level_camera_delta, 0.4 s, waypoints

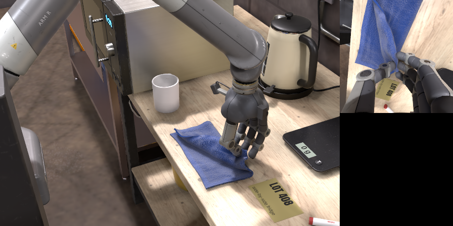R 142 779 943, -1 100 0, 77 1 64, 3, tips 0 -15 175, 30 8 177, 0 12 179, -30 9 177. Camera 1729, -3 58 82, 100 5 0

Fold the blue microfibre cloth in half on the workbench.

R484475487508496490497t500500501i500500500m500496499r500500500
